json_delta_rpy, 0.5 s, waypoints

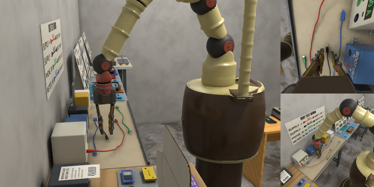R 555 238 43, -1 -1 -100, 97 23 -1, 24. Base. Camera 401 1433 538, 1 -96 -27, -100 -1 -1

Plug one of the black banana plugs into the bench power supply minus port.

{"arm": {"position": {"x": 1.6, "y": -5.6, "z": -22.3}, "rotation": {"roll": 0.4, "pitch": 0.0, "yaw": 0.5}}}
